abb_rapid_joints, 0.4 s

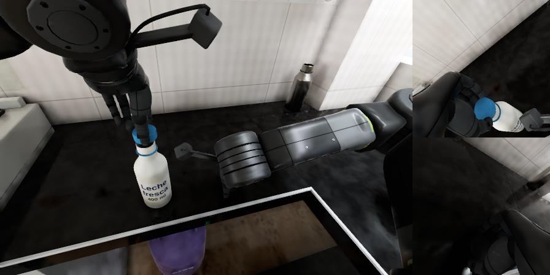R joints 113 43 -99 135 -112 102 -61, 406 -170 22, 0 0 -100, 87 -50 0, 44, tips 15 16 124, 21 75 126, 4 75 126, -12 67 122, -27 69 109. L joints 131 21 -83 107 89 -96 86, 422 9 215, 0 0 -100, -100 -1 0, 34, tips 15 -23 124, 21 -71 125, 4 -72 125, -12 -65 122, -28 -67 109. Torso joints 209. Camera 144 -25 407, 75 -23 -62, -26 -96 3
T_ROB_R: MoveAbsJ [113.0,42.8,-98.8,135.1,-112.2,102.3,-61.0], vmax, fine, tool0;
T_ROB_R: g_MoveTo 43.9;
T_ROB_R: Set_thumb [15.3,16.1,124.5];
T_ROB_R: Set_index [21.1,74.7,126.2];
T_ROB_R: Set_middle [3.6,75.3,125.7];
T_ROB_R: Set_ring [-12.3,66.9,121.8];
T_ROB_R: Set_little [-27.2,68.9,109.4];
T_ROB_L: MoveAbsJ [131.4,21.1,-83.3,107.4,89.3,-96.4,86.4], vmax, fine, tool0;
T_ROB_L: g_MoveTo 33.7;
T_ROB_L: Set_thumb [14.9,-22.7,124.1];
T_ROB_L: Set_index [20.7,-71.4,125.5];
T_ROB_L: Set_middle [4.3,-71.5,125.4];
T_ROB_L: Set_ring [-12.3,-65.0,121.6];
T_ROB_L: Set_little [-27.5,-67.3,109.3];
Set_torso [209.4];

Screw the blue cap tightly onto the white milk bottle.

T_ROB_R: MoveAbsJ [113.0,42.9,-98.8,135.1,-112.2,102.3,-61.1], vmax, fine, tool0;
T_ROB_R: g_MoveTo 57.2;
T_ROB_R: Set_thumb [15.2,8.2,124.5];
T_ROB_R: Set_index [21.1,83.3,126.0];
T_ROB_R: Set_middle [3.6,84.3,125.7];
T_ROB_R: Set_ring [-12.3,79.8,121.9];
T_ROB_R: Set_little [-27.2,83.7,109.4];
T_ROB_L: MoveAbsJ [131.4,21.0,-83.4,107.4,89.4,-96.4,86.4], vmax, fine, tool0;
T_ROB_L: g_MoveTo 19.3;
T_ROB_L: Set_thumb [17.4,-51.3,115.0];
T_ROB_L: Set_index [20.4,-54.1,121.0];
T_ROB_L: Set_middle [4.8,-60.6,122.2];
T_ROB_L: Set_little [-27.4,-67.1,109.3];
